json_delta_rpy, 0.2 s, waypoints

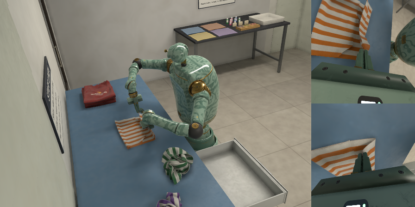R 446 -133 867, -7 30 -95, -100 0 7, 3. L 440 166 923, -15 -64 -75, -98 1 18, 2. Base. Camera 782 1626 1986, -23 -83 -51, -94 32 -9

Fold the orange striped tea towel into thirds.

{"right": {"position": {"x": 7.1, "y": -2.2, "z": 27.7}, "rotation": {"roll": 1.9, "pitch": 2.6, "yaw": 0.0}, "grip": 0.06}, "left": {"position": {"x": 2.5, "y": 2.1, "z": 0.2}, "rotation": {"roll": -0.2, "pitch": 0.3, "yaw": 0.0}, "grip": 0.00}}
